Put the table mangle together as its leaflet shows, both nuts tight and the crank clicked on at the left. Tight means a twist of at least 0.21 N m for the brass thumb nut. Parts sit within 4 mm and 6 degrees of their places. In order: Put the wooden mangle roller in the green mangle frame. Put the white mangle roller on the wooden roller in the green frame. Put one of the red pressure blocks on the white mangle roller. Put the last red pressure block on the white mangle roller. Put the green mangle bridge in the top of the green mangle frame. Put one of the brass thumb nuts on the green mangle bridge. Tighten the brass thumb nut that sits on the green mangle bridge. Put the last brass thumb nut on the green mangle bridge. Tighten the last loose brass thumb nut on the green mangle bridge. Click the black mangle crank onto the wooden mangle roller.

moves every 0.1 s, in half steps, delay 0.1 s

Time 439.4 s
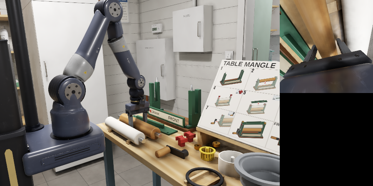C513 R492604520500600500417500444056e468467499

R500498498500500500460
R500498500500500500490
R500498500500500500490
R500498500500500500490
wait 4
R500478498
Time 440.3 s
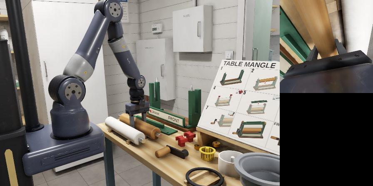C513 R492604520500600500417500444055e468467499

R502454500
R513426506
R527406513
R538398519
R547398524
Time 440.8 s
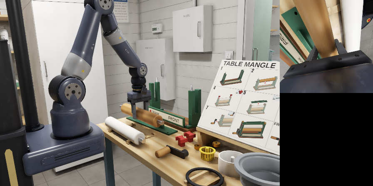C513 R497584523500600500417500444055e458459490

R551402525
R554402529
R556404530
R557408534
R560412540
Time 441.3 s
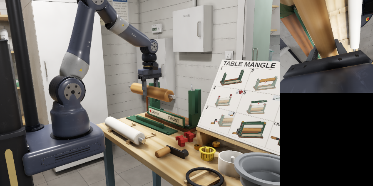C513 R514557532500600500417500444055e455457486

R563418545
R570428550
R573438556
R578456559
R576478557
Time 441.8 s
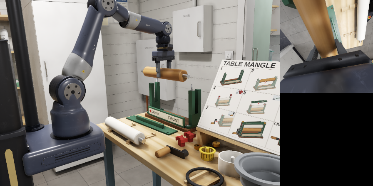C513 R531542545499600500417499444055e466464495

R556514540
R533542522
R512546508
R502538502
R498518498
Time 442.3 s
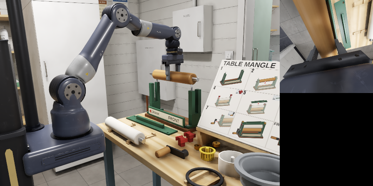C513 R540552552500600500417500444055e475472501

R497502496
hold
R500494498
hold
hold
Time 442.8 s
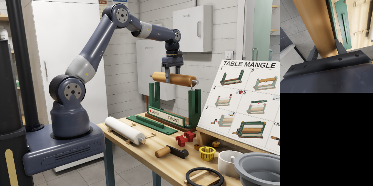C513 R540553552500600500417500444055e475472501

hold
hold
hold
R497494496
hold
R497492496
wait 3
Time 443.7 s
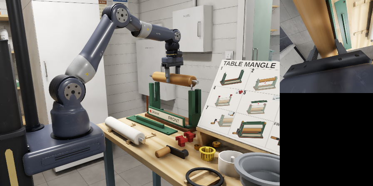C513 R539552552500600500417500444055e475472501

R498510498
R495524497
R497532496
R498534498
R500536498
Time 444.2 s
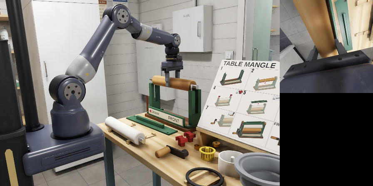C513 R539560551500600500417500444055e476474502

R500536498
R497546496
R498556498
R500564498
R500564498
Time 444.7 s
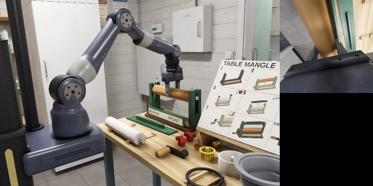C513 R539578551500600500417500444055e480478505

R498554498
R498544498
R498530498
R500516498
R500504498
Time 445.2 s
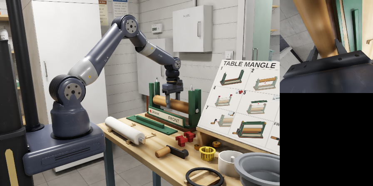C513 R539588552500600500417500444055e483483508

hold
hold
R500494498
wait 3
R500498498500500500517
hold
hold
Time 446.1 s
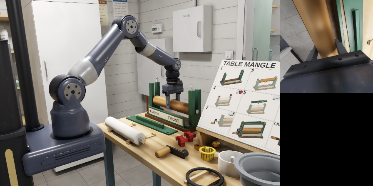C513 R539588552500600500417500444070e484483508

R498500498
hold
hold
hold
R499480496
R497456496502500498503
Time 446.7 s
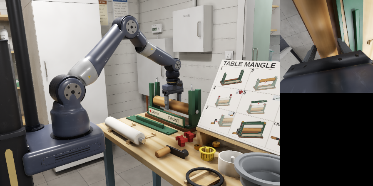C513 R539587552500600500417500444072e483483508

R495430495
R486416488500500500500
R464422472
R439438454
R420458444
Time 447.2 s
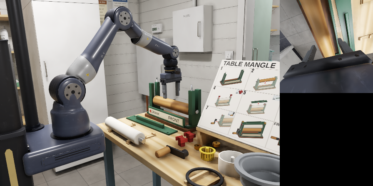C513 R534569547501600500417501444075e472470500

R411476437
R409488437
R409494437
R407500438
R407504438
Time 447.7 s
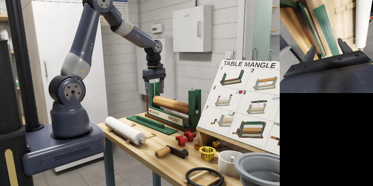C513 R507565529501600501417501444075e454456486

R409512439
R412522441
R414534443
R417546446
R427558455
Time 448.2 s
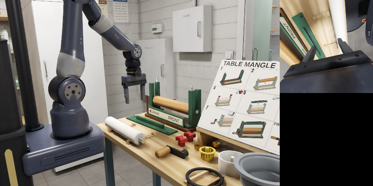C513 R485571515501600501417501444075e440451476

R440564462
R461558475
R481542487
R495522495
R500506498
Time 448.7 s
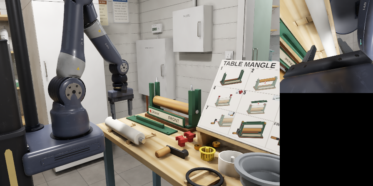C513 R474586508501600500417501444075e445453480

hold
hold
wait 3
R502500502
hold
hold
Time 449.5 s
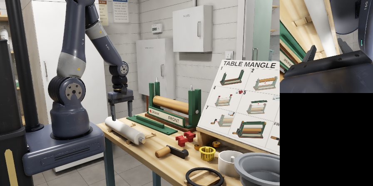C513 R474586508501600500417501444075e445453481

R500500500
hold
R500502500
R500514498
R500528498
R500540500
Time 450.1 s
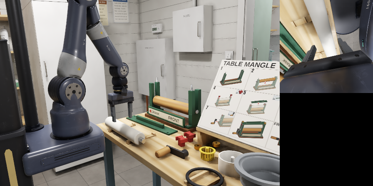C513 R474591508501600500417501444075e448454484

R500544500
R500546498
R500546498
R500538498
R500530498
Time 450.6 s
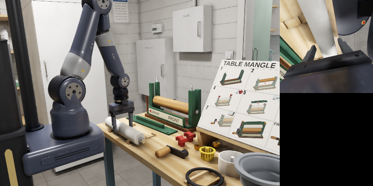C513 R474602508500600500417501444075e460461494

R500516498
hold
hold
R500500498500500500460
R500500498500500500460
R500500500500500500460
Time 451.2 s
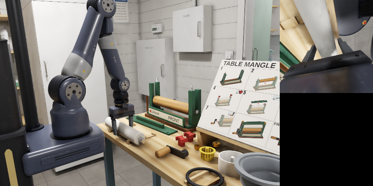C513 R474604508500600500417501444069e462463496

R500498500500500500460
R500498500500500500460
R500498500500500500490
R500498500500500500490
R500498500500500500490
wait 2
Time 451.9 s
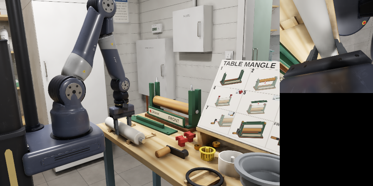C513 R474604508500600500417500444055e462463496

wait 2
R500480498
R502456500
R509432504
R518410511
R532402519
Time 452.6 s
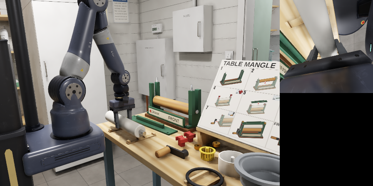C513 R476591509500600500417500444055e450455486

R546406528
R555412535
R560416538
R565420541
R569424544
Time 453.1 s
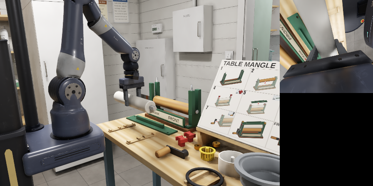C513 R493566520500600500417500444055e443452478

R571430544
R572432546
R572436548
R576436549
R576440549
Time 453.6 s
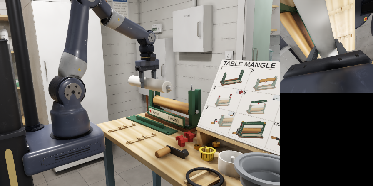C513 R511550532500600500417500444055e451455484

R576444549
R579450553
R581458554
R579478555
R572502550
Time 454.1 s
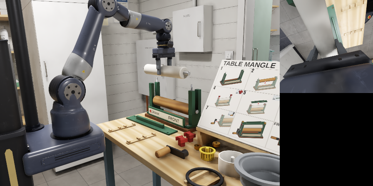C513 R534540548500600499417499444055e467465496

R549530534
R524546518
R507546505
R500534500
R498516498
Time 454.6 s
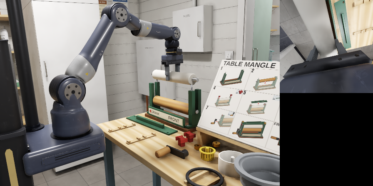C513 R539552552500600500417500444055e475472501

hold
hold
R499492496
hold
hold
hold
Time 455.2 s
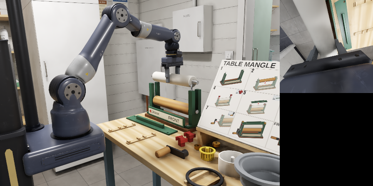C513 R539553552500600500417500444055e475472501

hold
hold
R497492496
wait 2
R498494498
hold
R498494498
R498504498
R498518498
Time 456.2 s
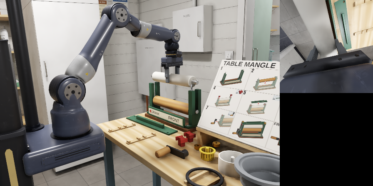C513 R539554552500600500417500444055e475472501

R500528498
R500530498
R499528496
R497528496
R498534498
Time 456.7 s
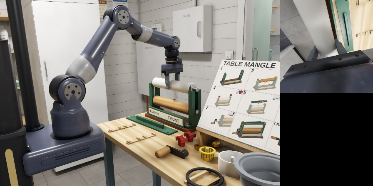C513 R539563552500600500417500444055e477474503

R498538498
R500536498
R500528498
R500520498
R498510498
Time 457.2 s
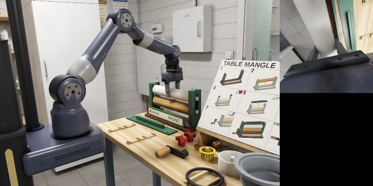C513 R539574552500600500417500444055e479477505

R498502498
hold
hold
R500500498500500500518
hold
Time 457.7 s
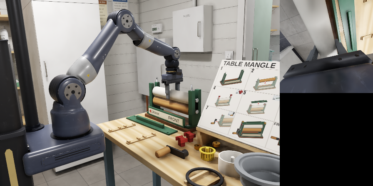C513 R539574552501600500417501444061e479478505

hold
R497500496
hold
hold
hold
R500478498
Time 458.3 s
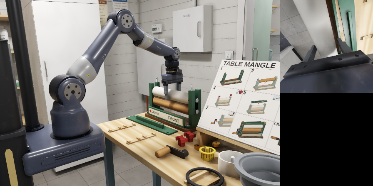C513 R539575552500600500417500444073e479478505

R500456498
R499430496
R496414491500504500484
R495414470500518500500
R494430444500532500500
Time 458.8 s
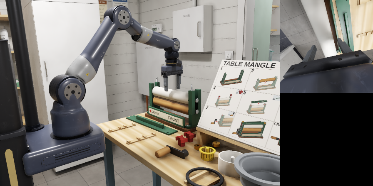C513 R539557549501600500414501449063e474471500

R491458416500548500500
R487486399500560500500
R486504393500562500500
R488514390500560500500
R490520392500554500500
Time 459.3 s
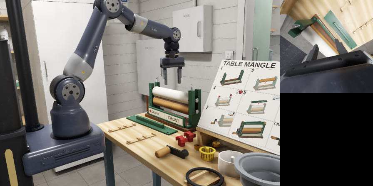C513 R536552526501600500400501493057e467462486

R493524394500548500500
R497532395498542500500
R502540398498536500500
R503552408498542500500
R504562414500556500500
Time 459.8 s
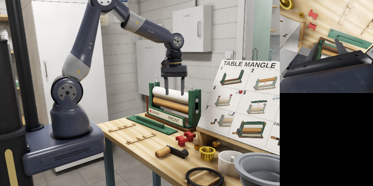C513 R536563495501600500408501540057e467460476

R506572420500568500500
R507576426500574500500
R504580436498572500500
R502578447498562500500
R502562465500540498500
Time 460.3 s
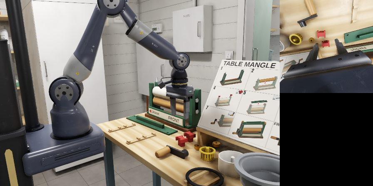C513 R538585476500600500451500587057e479466470

R501544484500520498500
R499522494500508500500
R500506498
hold
hold
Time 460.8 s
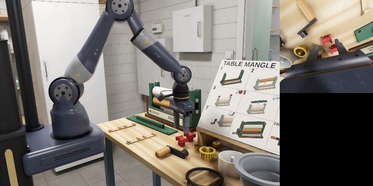C513 R538591474500600500459500591057e483469469

hold
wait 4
R498512500
R498526500
R498536500
R498540500
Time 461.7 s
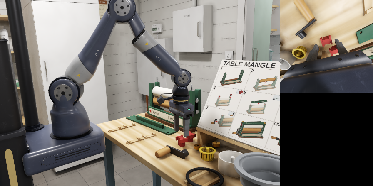C513 R538597474500600500459500591057e486471469

R498536500
R498528500
R498514500
hold
hold
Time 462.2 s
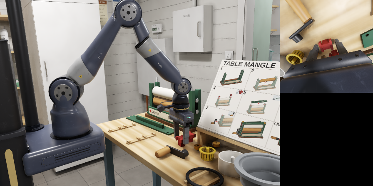C513 R538602474500600500459500591057e489474470

R500498498500500500460
R500498498500500500460
R500498500500500500460
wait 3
R498500498500500500460
R498500498500500500460
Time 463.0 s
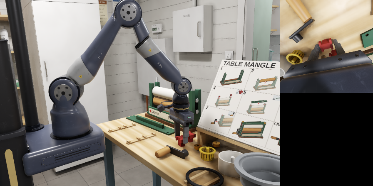C513 R538602474500600500459500591040e489474470

R498500498500500500490
R500500500500500498490
R500500500500500500490
hold
hold
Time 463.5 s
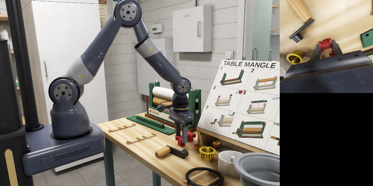C513 R538602474500600500459500591038e489474470

hold
hold
R498480500
R498458502
R497434517
R494420534500498500500
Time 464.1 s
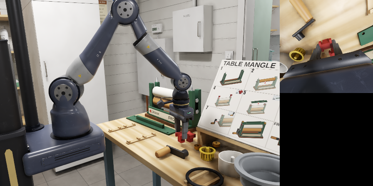C513 R538594476500600500459500591038e484470470

R491414550
R489416563500496500500
R488420569500496500500
R489422575500496500500
R488428577500496500500
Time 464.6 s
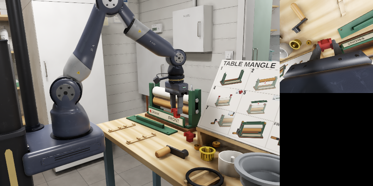C513 R535571493501600500456501590038e470461476

R485432584500496500500
R483438586502496502500
R483442586502496502500
R484444588500496500500
R483446593500496500500
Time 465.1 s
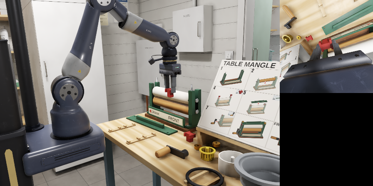C513 R531554517501600500453501588038e463459483

R481448595
R481452595502496502500
R481454593
R481456593500496500500
R479458597500496500500
